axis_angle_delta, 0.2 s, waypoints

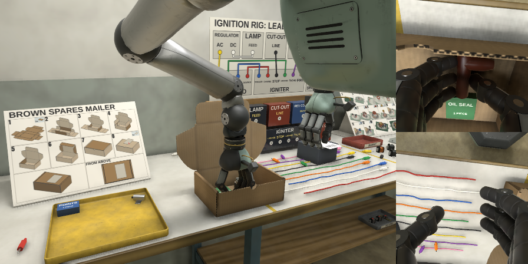R 375 -234 178, -1 0 -100, -18 98 0, 45, tips 0 -32 145, 23 31 147, 0 31 147, -23 31 147. L 419 36 32, 0 -2 -100, 0 100 -2, 13, tips 0 17 144, 23 -14 147, 0 -14 146, -23 -14 147. Base. Camera -224 429 416, 89 -38 -25, -40 -92 -1

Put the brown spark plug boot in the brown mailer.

right position: 0.0 0.0 0.0; gripper: 4.5; thumb: 0.0 0.0 0.0; index: 0.0 0.0 0.0; middle: 0.0 0.0 0.0; ring: 0.0 0.0 0.0
left position: 0.1 -0.1 -1.0; rotation: -0.60 -0.72 -0.36 0.4; gripper: 0.0; thumb: 0.0 -0.7 -0.3; index: 0.0 0.4 -0.1; middle: 0.0 0.3 -0.1; ring: 0.0 0.4 -0.1
base: 0.0 0.0 0.0
